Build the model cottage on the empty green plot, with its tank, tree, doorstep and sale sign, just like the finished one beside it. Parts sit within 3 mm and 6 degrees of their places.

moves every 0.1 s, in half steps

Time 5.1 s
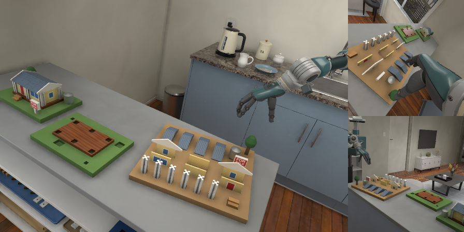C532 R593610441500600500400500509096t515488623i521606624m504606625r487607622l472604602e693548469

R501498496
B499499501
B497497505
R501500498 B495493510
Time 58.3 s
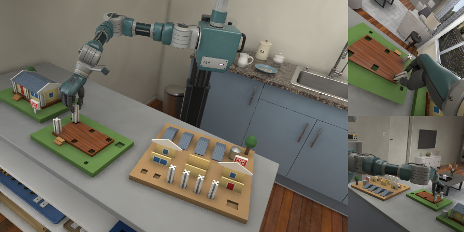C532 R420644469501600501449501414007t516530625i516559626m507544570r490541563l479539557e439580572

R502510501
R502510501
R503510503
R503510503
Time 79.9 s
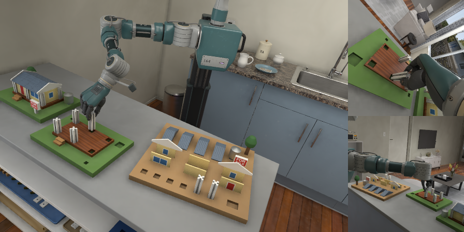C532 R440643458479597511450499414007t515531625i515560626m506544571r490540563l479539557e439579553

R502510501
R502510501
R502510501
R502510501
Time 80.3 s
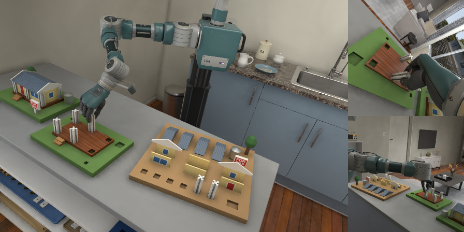C532 R440646458480597511449499414007t515531625i515560626m506544571r490540563l479539557e439580552

R503510503
R503510503
R503508503
R502506501
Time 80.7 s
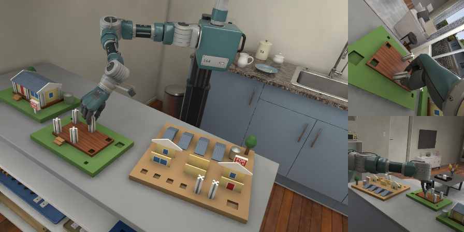C532 R440648458480597511449499414007t515531625i515560626m506544571r490540563l479539557e439580552

R502504501
hold
hold
hold
R503500503t500502499i500499499
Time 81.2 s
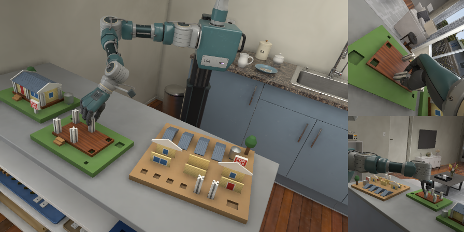C532 R440649458480597510449499414007t515530625i515560626m506544571r490540563l479539557e439580552

R503502503t500501500i500499500
Rt500499500i500501500
Rt500498500i500502500
Rt500497500i500503500
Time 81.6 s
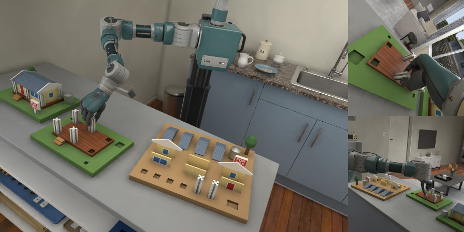C532 R440649458480597510449499414009t515529625i515562626m506544571r490540563l479539557e439580552

Rt500497500i499503500
Rt500493500i499509500m500500501r500500501l500500501
Rt500495500m500500502r500500502l500500502
Rt500497500i500505500
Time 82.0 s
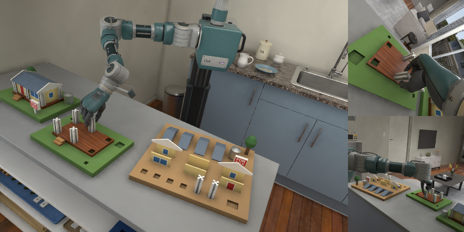C532 R440649458480597511449499414020t515523625i515570626m506544573r490540564l479539558e439580552

Rm500500502r500500502
R502496501l500500501
R502482501t500501500
R504468501
R520456491498500499500
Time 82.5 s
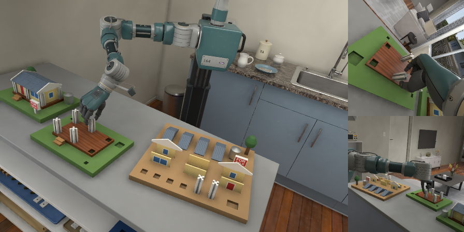C532 R440647458479597511449499414020t515523625i515571626m506544574r490540566l479539559e439580552

R540454479498498499500
R569464463498496496500
R589478451497494495500e512496438
R598488443497494495500e518494424
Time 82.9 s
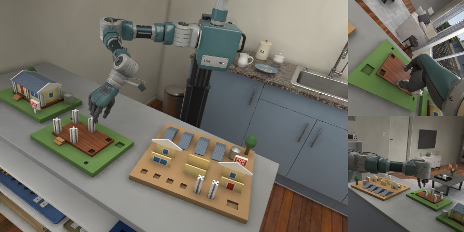C532 R453639450482598508451499413019t515523625i515571626m506544574r490540566l479539559e441579544

R599492444498496496500
R599496444497496495500
R599498444498494493500
R599498444498494493500
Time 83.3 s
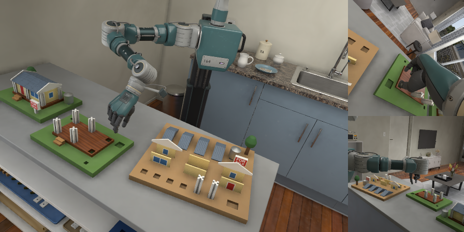C532 R474638438486599506455499411019t515523625i515571626m506544574r490540566l479539559e447579527

R599496444497494495500e543496422
R599498444497494495500
R599496444497494495500
R601498446497496495500
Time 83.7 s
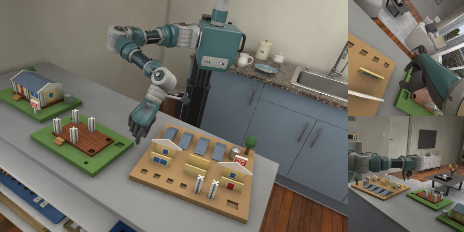C532 R495638426490599504458500409019t515523625i515571626m506544574r490540566l479539559e458579511

R601498446497496495500
R599496444497494495500
R598496443497494495500e573504438
R599498444498494493500e578504442
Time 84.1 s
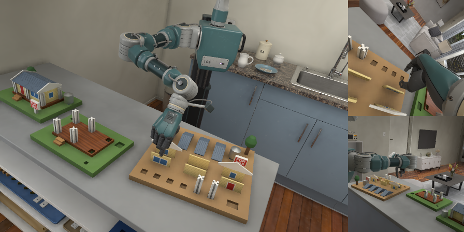C532 R516638413493600503462500408019t515523625i515571626m506544574r490540566l479539559e473581497

R599498444498494493500e583502446
R599502444497494495500
R595500446495494493500
R581504458
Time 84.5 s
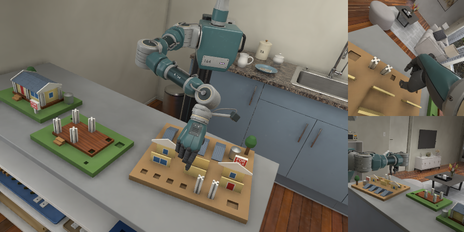C532 R538638401498600501466501406019t515523625i515571626m506544574r490540566l479539559e491582486

R559508468497498497500
R535512482
R515514494
R504512501498500499500
